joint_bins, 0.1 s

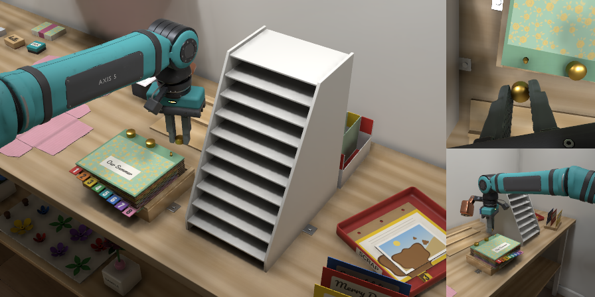R joints 11 20 79 0 81 -24, 851 -148 112, 0 0 -100, -24 97 0, 20. Base. Camera -3 -709 884, 69 37 -62, 46 -89 -2

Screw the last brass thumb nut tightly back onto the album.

128 128 128 128 128 128 1 128 128 128
